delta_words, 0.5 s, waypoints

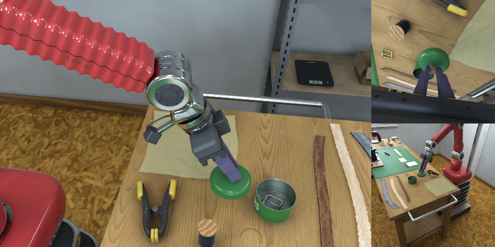R 95 576 483, 46 89 5, -11 0 99, 20. Camera 682, -1 67 74, 100 1 0

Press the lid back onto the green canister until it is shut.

R right 88 up 2 near 19 cw 4 close 20
